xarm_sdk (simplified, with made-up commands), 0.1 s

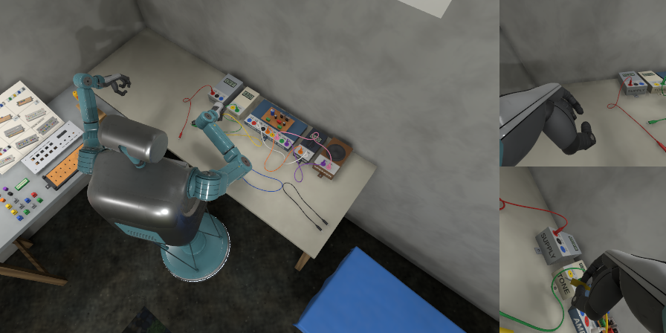R 573 -122 120, 27 -25 -93, 96 -1 28, 0, tips 19 35 106, 19 56 108, 7 45 63. L 520 351 262, -1 -50 -87, -100 2 0, 9, tips 17 -30 106, 18 -65 108, 6 -43 74. Base. Camera -353 -542 1527, 42 13 -90, 24 -97 -3
right.set_servo_cartesian([573.1, -122.4, 120.3, 163.1, 13.6, 85.1])
right.set_gripper_position(3)
right.move_thumb(18.6, 35.1, 106.1)
right.move_index(18.5, 56.1, 107.9)
right.move_middle(6.8, 44.7, 63.3)
left.set_servo_cartesian([519.6, 350.6, 262.2, -179.9, -30.0, -91.1])
left.set_gripper_position(83)
left.move_thumb(17.4, -29.5, 106.3)
left.move_index(17.5, -64.6, 107.6)
left.move_middle(6.5, -43.2, 73.7)
base.move(0.0, 0.0, 0.0)

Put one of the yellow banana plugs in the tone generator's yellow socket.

right.set_servo_cartesian([602.1, -129.9, 135.7, 161.1, 27.2, 90.5])
right.set_gripper_position(0)
right.move_thumb(19.0, 42.6, 102.2)
right.move_index(19.7, 49.4, 104.6)
right.move_middle(6.8, 44.7, 62.3)
left.set_servo_cartesian([519.5, 350.6, 262.2, -179.9, -30.0, -91.1])
left.move_thumb(16.6, -29.4, 106.2)
left.move_index(17.4, -64.7, 107.5)
left.move_middle(6.5, -43.2, 73.9)
base.move(0.0, -0.1, 0.0)
